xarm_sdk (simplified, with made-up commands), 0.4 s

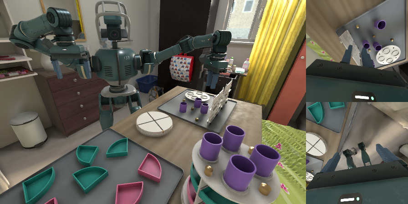R 429 -201 1068, -1 0 -100, -25 -97 0, 110. L 542 415 1010, 0 -1 -100, -100 9 0, 28. Base. Camera 1072 -52 1240, -85 27 -46, 29 96 2
right.set_servo_cartesian([429.4, -200.8, 1068.0, 180.0, 0.3, -14.4])
right.set_gripper_position(850)
left.set_servo_cartesian([542.2, 414.6, 1009.8, 179.7, -0.3, -95.4])
left.set_gripper_position(220)
base.move(0.0, 0.0, 0.0)

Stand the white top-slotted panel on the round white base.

right.set_servo_cartesian([429.3, -200.4, 1068.1, 180.0, 0.4, -14.4])
left.set_servo_cartesian([549.1, 438.7, 1003.3, 180.2, -0.2, -78.5])
base.move(0.1, 0.0, 0.0)
